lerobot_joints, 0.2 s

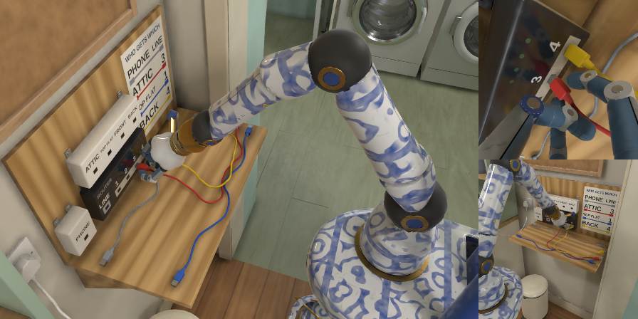R joints -3 29 -6 111 146 8 35, 669 -11 67, 72 1 -69, -70 2 -72, 31, tips 0 29 103, 18 9 146, -18 10 146. Torso joints 512. Base. Camera 223 569 827, 22 -65 -73, -95 -33 0
{"j1.pos": -2.8, "j2.pos": 29.2, "j3.pos": -5.8, "j4.pos": 111.5, "j5.pos": 146.1, "j6.pos": 7.9, "j7.pos": 35.1, "grip.pos": 22, "thumb_x.pos": 0.0, "thumb_y.pos": 28.8, "thumb_z.pos": 102.7, "index_x.pos": 18.0, "index_y.pos": 9.2, "index_z.pos": 146.1, "middle_x.pos": -18.3, "middle_y.pos": 10.3, "middle_z.pos": 146.4, "t1.pos": 511.7, "forward.pos": 0.0, "left.pos": 0.0, "turn_left.pos": 0.0}

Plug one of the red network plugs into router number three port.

{"j1.pos": -7.0, "j2.pos": 28.8, "j3.pos": -10.2, "j4.pos": 113.4, "j5.pos": 147.4, "j6.pos": 9.5, "j7.pos": 34.7, "grip.pos": 22, "thumb_x.pos": 0.0, "thumb_y.pos": 28.8, "thumb_z.pos": 102.7, "index_x.pos": 18.2, "index_y.pos": 10.6, "index_z.pos": 146.4, "middle_x.pos": -18.5, "middle_y.pos": 9.9, "middle_z.pos": 145.8, "t1.pos": 511.6, "forward.pos": 0.1, "left.pos": 0.0, "turn_left.pos": 0.0}
